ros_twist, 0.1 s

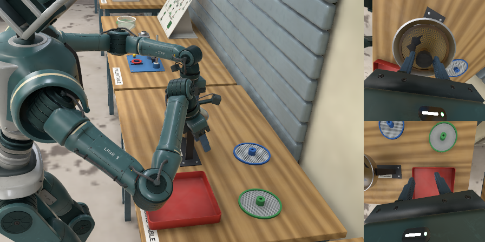R 477 -206 209, 40 2 -92, 6 -100 0, 51. L 540 57 167, 0 0 -100, 100 3 0, 46. Base. Camera -26 -1187 941, 35 78 -52, 93 -37 6

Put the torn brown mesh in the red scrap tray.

right_twist: {linear: {x: 0.000, y: 0.000, z: 0.000}, angular: {x: 0.00, y: 0.00, z: 0.00}}
right_gripper: {position: 0.051}
left_twist: {linear: {x: -0.001, y: -0.005, z: -0.002}, angular: {x: -0.02, y: 0.01, z: -2.22}}
left_gripper: {position: 0.046}
cmd_vel: {linear: {x: 0.000, y: 0.000}, angular: {z: 0.00}}
